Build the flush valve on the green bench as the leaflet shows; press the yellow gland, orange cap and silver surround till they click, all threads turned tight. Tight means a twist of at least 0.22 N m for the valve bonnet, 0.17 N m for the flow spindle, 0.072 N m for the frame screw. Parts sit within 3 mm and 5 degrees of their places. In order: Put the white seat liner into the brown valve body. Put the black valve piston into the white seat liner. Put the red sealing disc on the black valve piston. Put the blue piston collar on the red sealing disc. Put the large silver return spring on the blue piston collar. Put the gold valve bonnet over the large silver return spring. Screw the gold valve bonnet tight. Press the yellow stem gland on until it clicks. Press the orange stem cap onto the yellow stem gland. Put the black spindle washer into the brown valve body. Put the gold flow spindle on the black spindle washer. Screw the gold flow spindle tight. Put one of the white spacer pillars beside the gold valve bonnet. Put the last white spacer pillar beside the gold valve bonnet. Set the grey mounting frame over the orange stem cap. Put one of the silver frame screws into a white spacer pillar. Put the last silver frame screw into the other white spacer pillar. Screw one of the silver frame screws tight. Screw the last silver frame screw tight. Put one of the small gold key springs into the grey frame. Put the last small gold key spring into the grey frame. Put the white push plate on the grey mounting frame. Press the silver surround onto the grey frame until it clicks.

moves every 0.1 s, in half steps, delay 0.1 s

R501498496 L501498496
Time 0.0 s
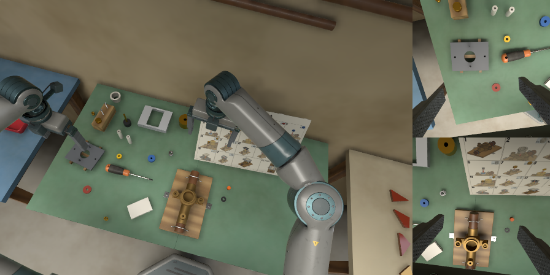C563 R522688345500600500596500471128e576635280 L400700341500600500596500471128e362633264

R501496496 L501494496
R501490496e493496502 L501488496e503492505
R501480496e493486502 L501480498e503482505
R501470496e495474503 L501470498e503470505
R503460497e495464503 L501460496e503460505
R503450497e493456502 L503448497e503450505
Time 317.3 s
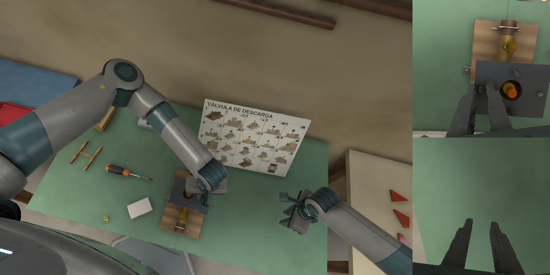C563 R595726285500600500547500588030e624612220 L519727304500600500401500489017e455634353

L498498500500352500500
L496498501502350500500
L496498499502350500500e483552488
L498498498502350500500
L498498498500352500500
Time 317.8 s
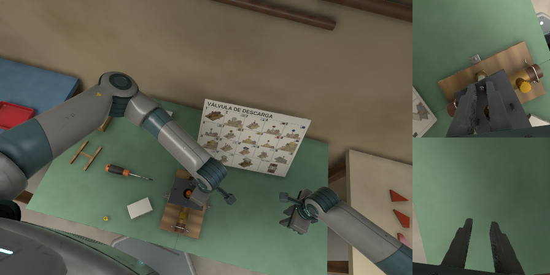C563 R595726285500600500547500588030e624613220 L519727304500600500458500409017e451644352

L498500498500352500500
L498500498500352500500
L498500498500352500500e483560471
L498498498500350500500
L496498499500350500500
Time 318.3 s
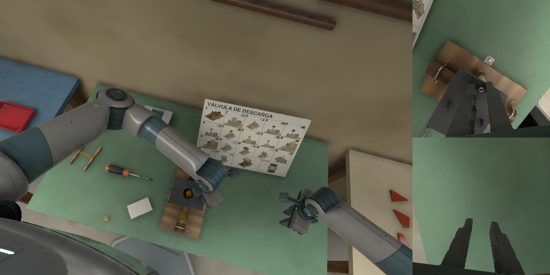C563 R595726285500600500547500588030e624613220 L519727304500600500555500417017e447657348

L496498499502350500500
L498498498502352500500e486564458
L498498498502352500500
L498498498500360500500
L496500499500396500500
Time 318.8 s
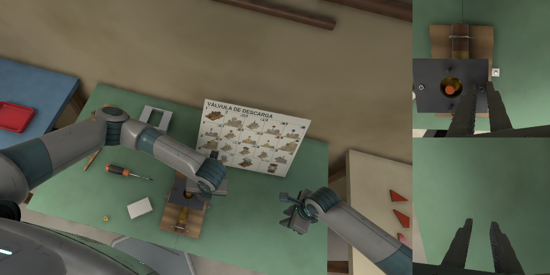C563 R595726285500600500547500588030e624613220 L519727304500600500600500504017e443669340

hold
hold
hold
hold
hold
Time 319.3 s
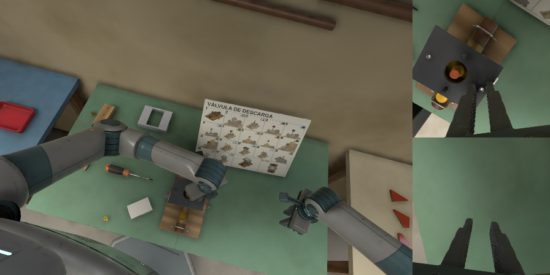C563 R595726285500600500547500588030e624613220 L519727304500600500588501548017e442676335

hold
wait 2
L498500498500506500483
L498500498500544500500e509474522
L498500498500590500500
L498500498500624500500
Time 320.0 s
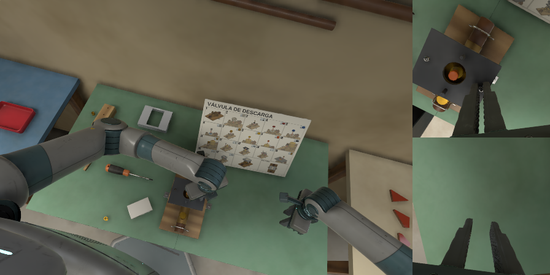C563 R595726285500600500547500588030e624613220 L519727304500600500593500537008e442675336

L498500498500640500500
L498500498500646500500e519430545
L498500498500648500500
L498500498500648500500
L498500498500648500500
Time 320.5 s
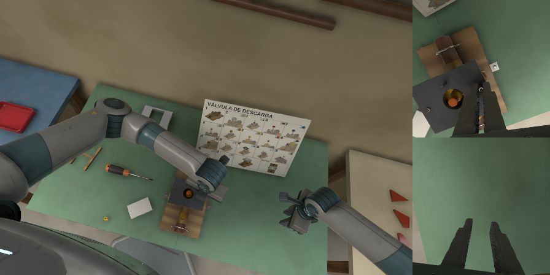C563 R595726285500600500547500588030e624613220 L519727304500600500583500445008e445662345

L498500498500648500500e523434528
L496500499500650500500
L496500499500650500500
L496500499502650500500
L496500499502648500500e524438517
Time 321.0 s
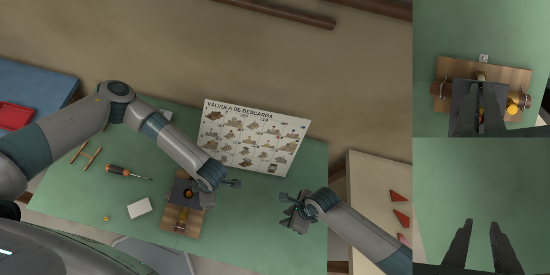C563 R595726285500600500547500588030e624613220 L519727303500600500496500400008e449650350

L496500499500648500500
L496500499500648500500
L496500499500648500500
L498500498500648500500
L498500498500648500500
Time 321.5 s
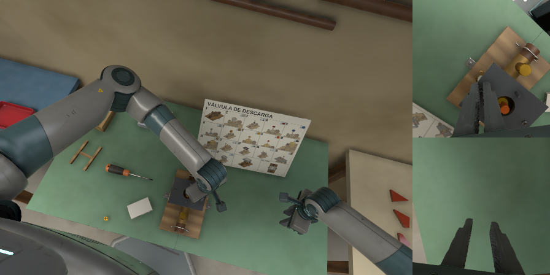C563 R595726285500600500547500588030e624613220 L519727303500600499413500451008e453638353

L498500500502650500500e527446502
L498500500502650500500
L498500500500650500500
L498500500500648500500
L498500500500648500500
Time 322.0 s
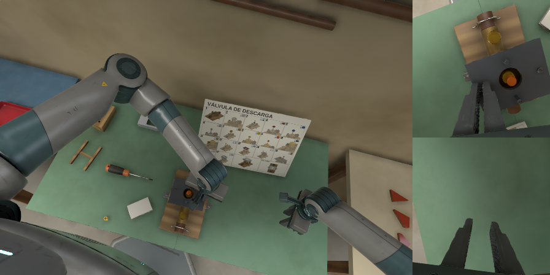C563 R595726285500600500547500588030e624613220 L519728303500600499413500550008e458628354

L498500500500634498510e521460495
L498500500500558498500
L498500498500470498500
L498498498500400500500
L498498498500368500500
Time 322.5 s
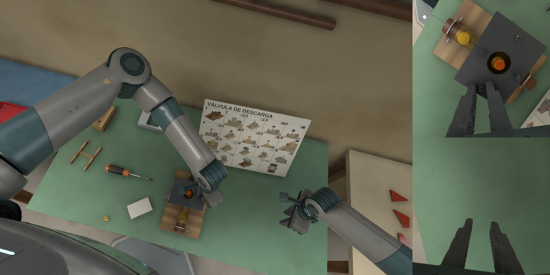C563 R595726285500600500547500588030e624613220 L519728303500600499445501583018e461622353

L498498498502356500500
L498498498502352500500
L498498498502352500500e481544498
L498498498500350500500
L498498498500352500500
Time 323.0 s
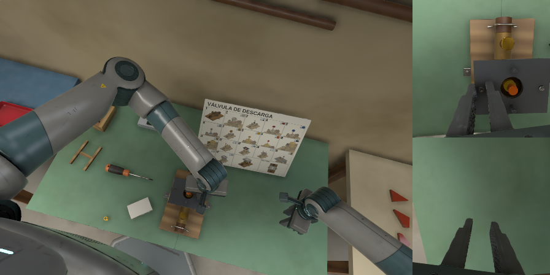C563 R595726285500600500547500588030e624613220 L519728303500600500400500500018e457631354

L498498498500350500500
L496498499500352500500
L496498499500350500500
L498498500500352500500e481552488
L498498498500352500500
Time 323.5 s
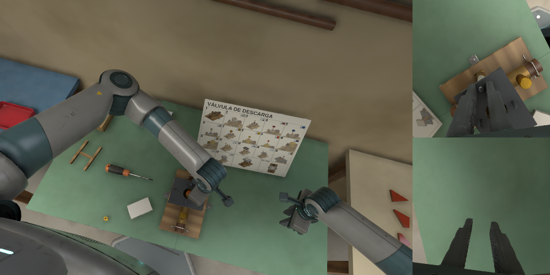C563 R595726285500600500547500588030e624613220 L519727304500600500448500414018e452642353

L498500498502352500500
L498500498500350500500
L498500498500350500500
L496498501500350500500e484560473
L496498501500352500500
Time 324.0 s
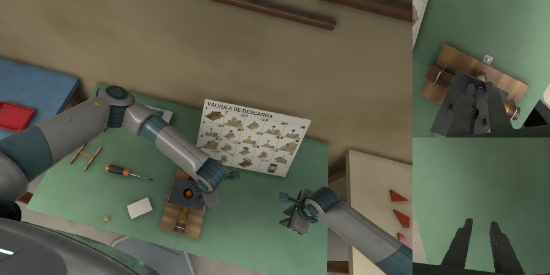C563 R595726285500600500547500588030e624613220 L519728303500600500547500412018e447654349

L498498498500352500500
L498498498500352500500
L498498498502358500500e489560461
L496500499502396502500
hold
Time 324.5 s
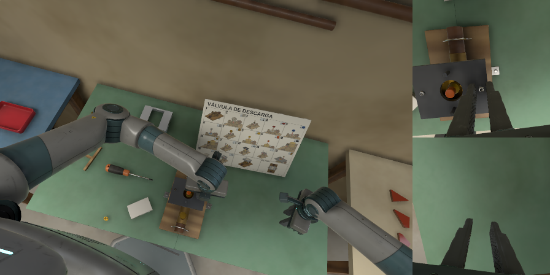C563 R595726285500600500547500588030e624613220 L519727304500600500600500492018e444666342

L498498498500476500500
hold
L498498498
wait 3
L498500498
hold
L498500498500508500483
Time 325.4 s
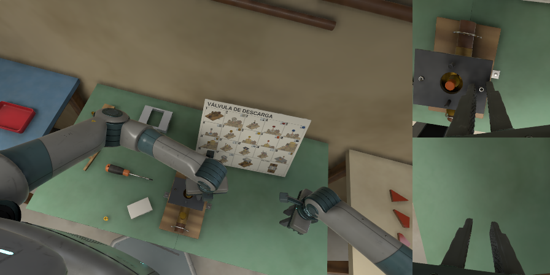C563 R595726285500600500547500588030e624613220 L519727303500600500600500509018e443669340

L498498498500546500500
L498498498500590500500
L498498498500624500500e516440535
L498498498500640500500
L498498498500646500500
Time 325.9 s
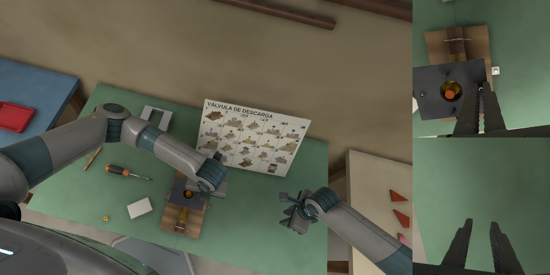C563 R595726285500600500547500588030e624613220 L519728303500600500596500471008e444665343

L498498498500648500500
L498498498500648500500e523434530
L498500498500648500500
L498500498500648500500
L498500498500644500500
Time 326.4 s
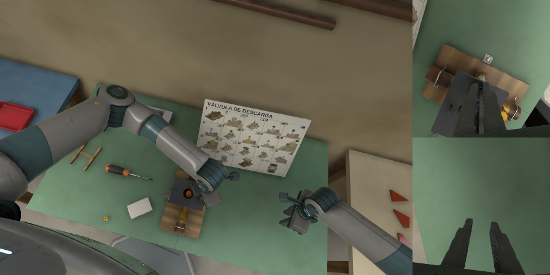C563 R595726285500600500547500588030e624613220 L519728303500600500527500404007e449652350

L498500498500618498500e518448514
L498500498500590498500
L498500498500566500500
L498500498500554500500
L498500498500550500500
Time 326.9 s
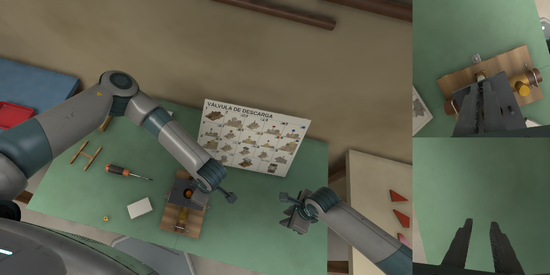C563 R595726285500600500547500588030e624613220 L519728303500600500451500413007e452642352

L498500498500554500500
L498500498500580500500
L498500498500608498500
L498500498500632498500
L498500498500642498500
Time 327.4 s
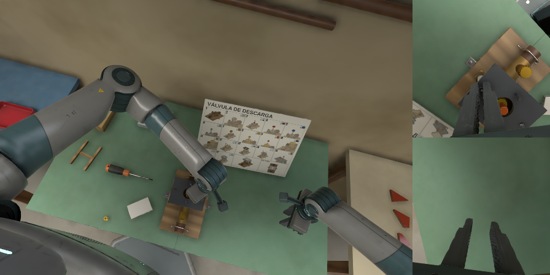C563 R595726285500600500547500588030e624613220 L519728303500600500417500445007e454637353

L498500498502648500500e529448500
L498500498502648500500
L498500498500648500500
L498500498500648500500
L498500498500650500500
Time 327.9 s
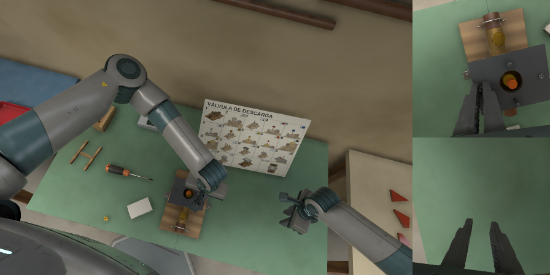C563 R595726285500600500547500588030e624613220 L519728303500600500408500540007e459627353

L498500498500634500510
L498500498500558500500
L496500499500470500500e496508501
L498498500500400498500
L498496500500368498500
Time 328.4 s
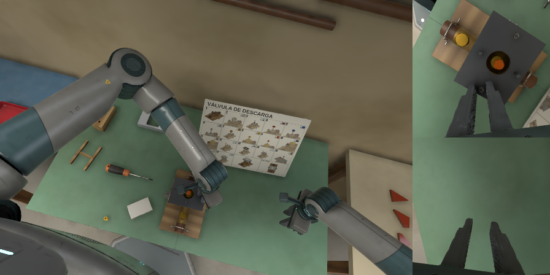C563 R595726285500600500547500588030e624613220 L519728303499600500451500587017e462623353

L498498500500356500500
L498498498500352500500
L498498498500350500500e481544498
L496498499502350500500
L498498498502352500500
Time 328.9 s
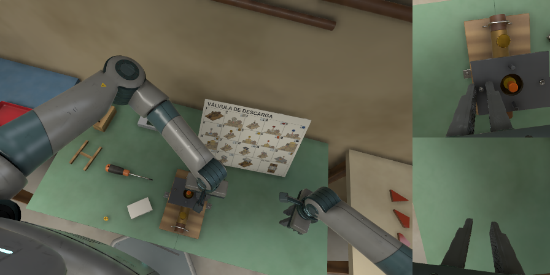C563 R595726285500600500547500588030e624613220 L519728303500600499400500510017e457631354

L498498498500352500500
L498500498500352500500
L496500501500350500500e479554490
L496500501500350500500
L498498498500350500500
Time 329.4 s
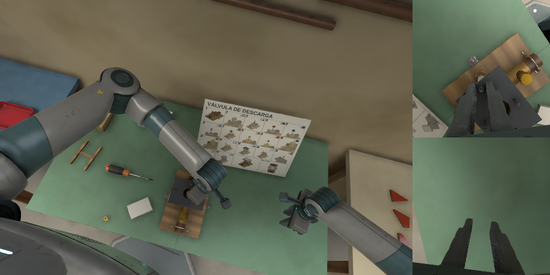C563 R595726285500600500547500588030e624613220 L519728303500600500440500420017e452641353

L498498498500352500500
L498498498500352500500
L496498499500352500500e482558477
L496498499500352500500
L498498498500352500500
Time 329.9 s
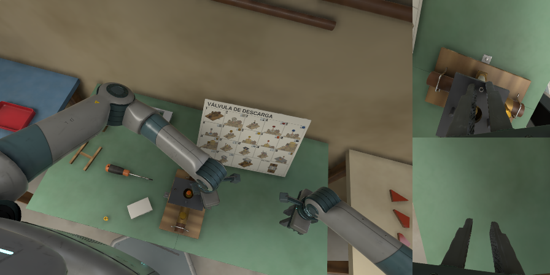C563 R595726285500600500547500588030e624613220 L519728303500600500537500407017e448653349

L498500498500350500500
L498500498500350502500e487564462
L496498499500358502500
L496498499502396500500
hold
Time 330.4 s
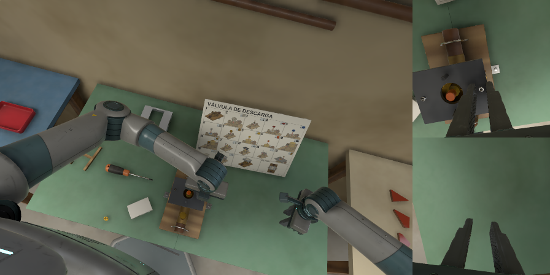C563 R595726285500600500547500588030e624613220 L519728304499600500599500483017e444665343

L498498500502476500500
hold
hold
L498500498
L498500498500508500483
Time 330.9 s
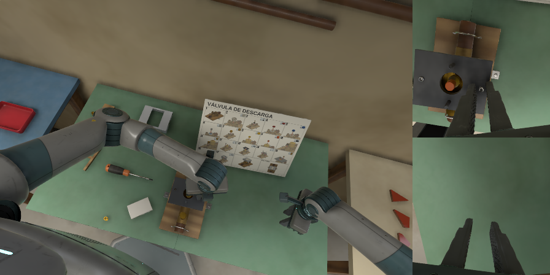C563 R595726285500600500547500588030e624613220 L519728304500600500600500509017e443669340

L498498498500546500500
L498498498500590500500e513456528
L498498498500624500500
L498498498500640500500
L498498498500646500500e520432534
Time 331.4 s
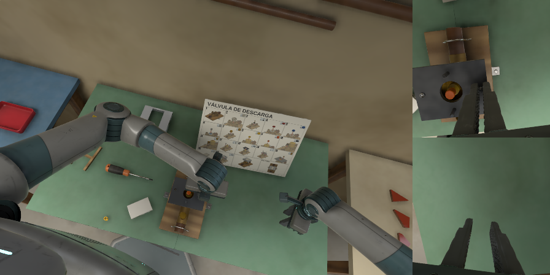C563 R595726285500600500547500588030e624613220 L519728304500600500596500472008e445664344

L498498498500648500500
L496498499500648500500
L496498499500648500500
L496498499500648500500e523436521
L496498499500650500500
